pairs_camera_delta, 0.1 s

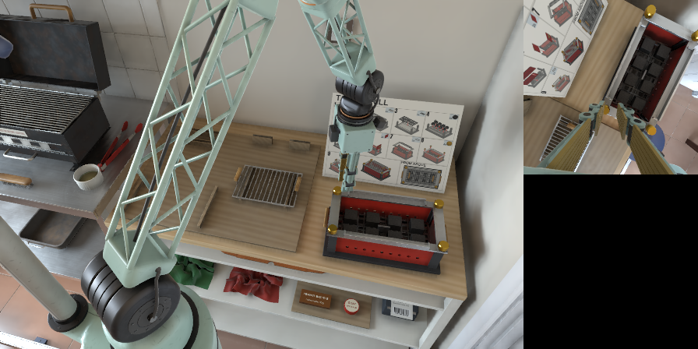R 252 16 1168, 6 69 72, 7 72 -69, 32. Base. Camera 1054, -5 -69 -72

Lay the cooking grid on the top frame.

position x=-27 y=-13 z=+20 rotation rx=-0.4 ry=-11.9 rz=-11.7 | base forward=+0 left=+0 turn_left=+0.0
